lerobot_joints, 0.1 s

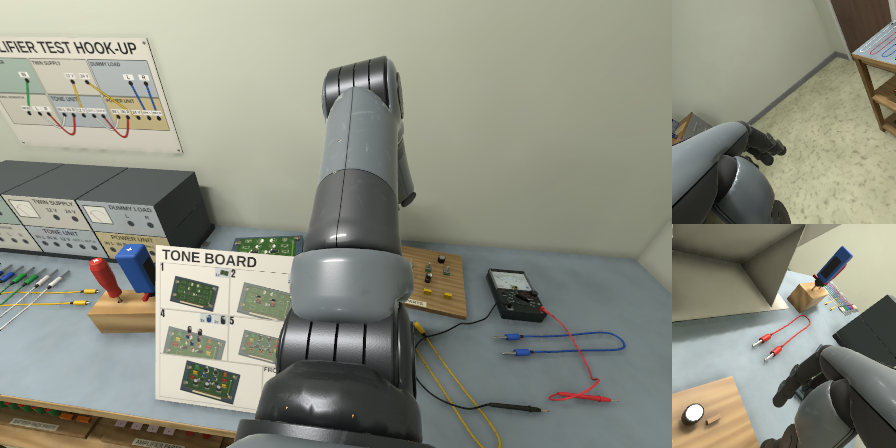R joints -10 124 -96 87 49 68 26, 117 -702 94, -1 -6 -100, 92 39 -4, 21, tips 17 17 124, 25 66 125, 6 44 75, -13 40 66. L joints 55 74 -21 121 72 -96 51, 556 242 384, 0 0 -100, -100 0 0, 96, tips 17 13 122, 29 -106 123, 6 -107 125, -18 -107 121. Torso joints 686. Base. Head -83 35. Camera 61 -87 608, 10 -81 -58, -99 -12 0
{"right_j1.pos": -9.8, "right_j2.pos": 124.2, "right_j3.pos": -95.5, "right_j4.pos": 87.0, "right_j5.pos": 49.4, "right_j6.pos": 67.7, "right_j7.pos": 26.1, "right_grip.pos": 22, "right_thumb_x.pos": 17.1, "right_thumb_y.pos": 17.0, "right_thumb_z.pos": 123.9, "right_index_x.pos": 25.2, "right_index_y.pos": 65.7, "right_index_z.pos": 125.1, "right_middle_x.pos": 5.6, "right_middle_y.pos": 44.1, "right_middle_z.pos": 74.6, "right_ring_x.pos": -13.1, "right_ring_y.pos": 40.2, "right_ring_z.pos": 66.3, "left_j1.pos": 55.1, "left_j2.pos": 73.7, "left_j3.pos": -21.5, "left_j4.pos": 121.1, "left_j5.pos": 72.0, "left_j6.pos": -96.0, "left_j7.pos": 51.2, "left_grip.pos": 100, "left_thumb_x.pos": 16.9, "left_thumb_y.pos": 12.7, "left_thumb_z.pos": 121.9, "left_index_x.pos": 29.1, "left_index_y.pos": -106.0, "left_index_z.pos": 123.5, "left_middle_x.pos": 5.6, "left_middle_y.pos": -106.9, "left_middle_z.pos": 124.6, "left_ring_x.pos": -18.0, "left_ring_y.pos": -107.0, "left_ring_z.pos": 121.0, "t1.pos": 686.2, "forward.pos": 0.0, "left.pos": 0.0, "turn_left.pos": 0.0, "pan.pos": -83.1, "tilt.pos": 35.5}

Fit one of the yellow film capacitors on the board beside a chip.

{"right_j1.pos": -12.3, "right_j2.pos": 122.3, "right_j3.pos": -100.7, "right_j4.pos": 84.8, "right_j5.pos": 47.8, "right_j6.pos": 76.2, "right_j7.pos": 17.8, "right_grip.pos": 13, "right_thumb_x.pos": 17.1, "right_thumb_y.pos": 27.0, "right_thumb_z.pos": 123.9, "right_index_x.pos": 25.3, "right_index_y.pos": 63.1, "right_index_z.pos": 125.0, "right_middle_x.pos": 5.6, "right_middle_y.pos": 43.7, "right_middle_z.pos": 74.4, "right_ring_x.pos": -13.2, "right_ring_y.pos": 40.2, "right_ring_z.pos": 66.4, "left_j1.pos": 55.1, "left_j2.pos": 73.7, "left_j3.pos": -21.5, "left_j4.pos": 121.2, "left_j5.pos": 72.0, "left_j6.pos": -96.0, "left_j7.pos": 51.2, "left_grip.pos": 100, "left_thumb_x.pos": 16.9, "left_thumb_y.pos": 12.7, "left_thumb_z.pos": 121.9, "left_index_x.pos": 29.1, "left_index_y.pos": -106.0, "left_index_z.pos": 123.5, "left_middle_x.pos": 5.6, "left_middle_y.pos": -106.9, "left_middle_z.pos": 124.6, "left_ring_x.pos": -18.0, "left_ring_y.pos": -107.0, "left_ring_z.pos": 121.0, "t1.pos": 686.1, "forward.pos": 0.0, "left.pos": 0.0, "turn_left.pos": 0.0, "pan.pos": -82.9, "tilt.pos": 35.5}
